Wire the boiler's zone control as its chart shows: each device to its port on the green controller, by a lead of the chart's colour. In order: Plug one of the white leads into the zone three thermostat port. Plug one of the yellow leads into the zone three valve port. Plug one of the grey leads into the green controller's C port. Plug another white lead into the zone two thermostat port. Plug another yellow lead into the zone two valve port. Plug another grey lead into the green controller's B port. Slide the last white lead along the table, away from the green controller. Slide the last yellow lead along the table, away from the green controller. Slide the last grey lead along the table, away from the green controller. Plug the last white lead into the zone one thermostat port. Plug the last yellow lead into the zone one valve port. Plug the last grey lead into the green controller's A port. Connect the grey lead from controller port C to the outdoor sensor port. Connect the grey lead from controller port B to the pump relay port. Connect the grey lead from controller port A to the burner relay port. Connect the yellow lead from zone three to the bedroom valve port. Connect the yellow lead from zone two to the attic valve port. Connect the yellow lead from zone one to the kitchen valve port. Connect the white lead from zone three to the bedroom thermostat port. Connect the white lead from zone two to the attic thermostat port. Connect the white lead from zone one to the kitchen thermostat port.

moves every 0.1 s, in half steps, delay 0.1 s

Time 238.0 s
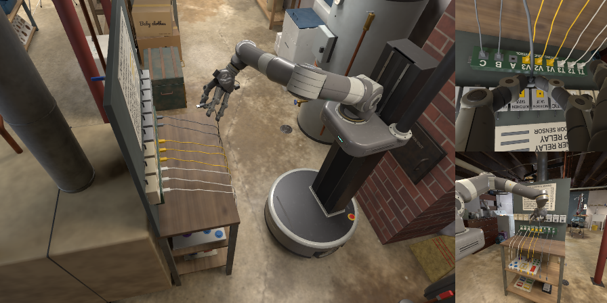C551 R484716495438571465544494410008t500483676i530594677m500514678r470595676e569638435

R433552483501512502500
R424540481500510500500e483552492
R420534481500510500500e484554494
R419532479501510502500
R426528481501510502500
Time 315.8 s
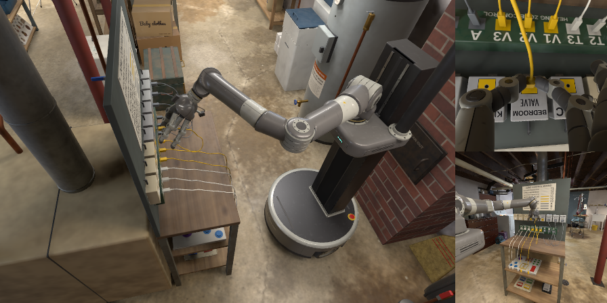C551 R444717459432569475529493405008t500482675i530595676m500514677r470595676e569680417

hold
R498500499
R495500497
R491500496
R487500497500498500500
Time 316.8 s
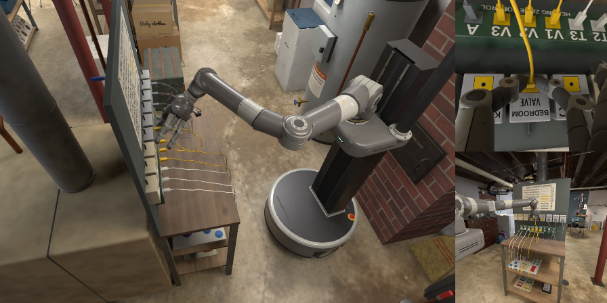C551 R440717458433569474530494405008t500483675i530595676m500514677r470595676e567680420

hold
hold
R495502497
R506502500
R506502500
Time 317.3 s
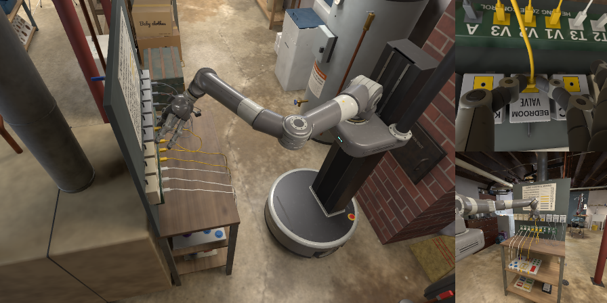C551 R440717458433569474530493405008t500483675i530595676m500514677r470595676e567680420

hold
hold
R491500498
R482500497
R482498497
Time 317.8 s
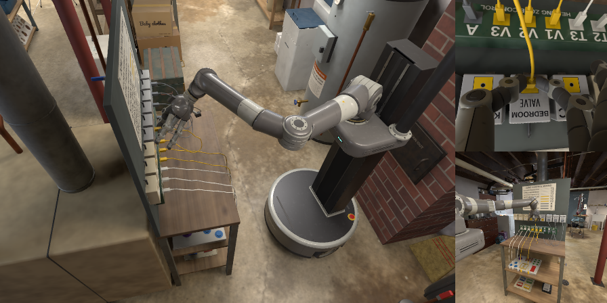C551 R440717458433569474530494405008t500483675i530595676m500514677r470595676e567680420

R486500495t500515494m500476489
R493502498t500505498m500491497
R500502500t500499500m500501500
R502500499t500497500m500501500
Rt500496500m500502500
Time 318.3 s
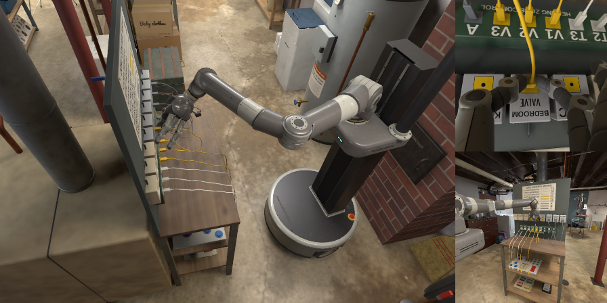C551 R440717458433569474530493405012t500482675i530595676m500517678r470596676e567679420

R504494501t500496500m500503500e499510498
R512488505t500493501i500515492m500507500r500506497e503506495
R524472520t500495501i500517491m500506500r500517491e505484495
R535456536i500519488r500517490e503466497
R540452547i500516489r500516489e501460502
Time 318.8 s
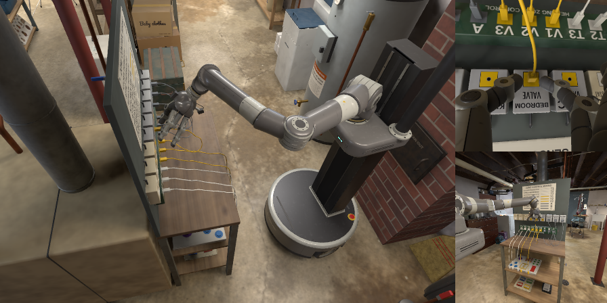C551 R444713461432569474530494405025t500475676i530609669m500523678r470606671e568679419

R538456546499500498500i500512490r500514490e499466504
R532474533497504497500t500499500i500508494r500511491
R530496517495506495500i500503497r500507494
R542516509491512490500i500505496
R561526510488518487500
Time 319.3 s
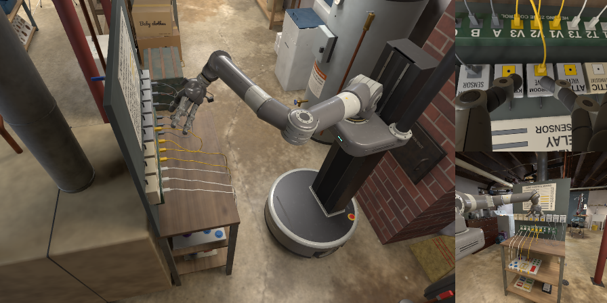C551 R454706470433570474526490404027t500474676i530621660m500524678r470623658e569671418

R578534514483522484500i500503497e529486469
R590540517480526481500e526486474
R593544520480526479500e525484477
R593548520480526479500e523482479
R588552519479528477500e519484485
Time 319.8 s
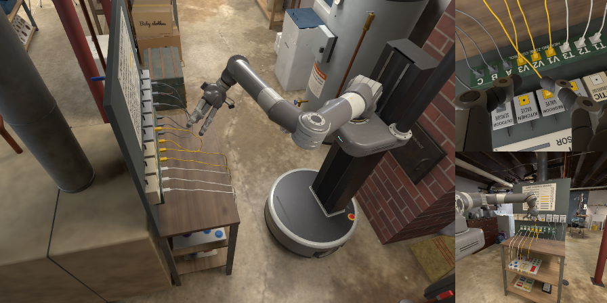C551 R478717474439575476500470405027t500474676i530625657m500524678r470624657e576667410

R584560520479528477500
R579564522480528479500
R577568524480528479500e497494505
R575570525479526477500e490498509
R573570525481526476500e485498514
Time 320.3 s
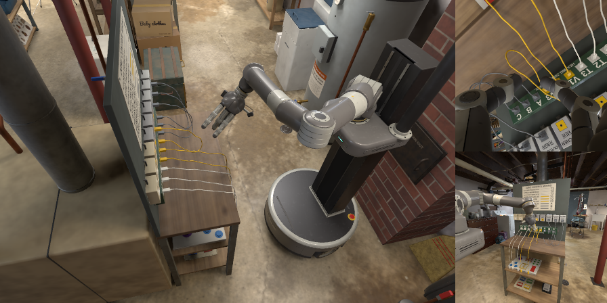C551 R501734480448582476468455417027t500474676i530625657m500524678r470624657e579663408

R575570525480528479500e483494519
R577570522480528479500e479494522
R573570523480528479500e473498530
R566570521478528481500e467504538
R554572516477532484500e467506538
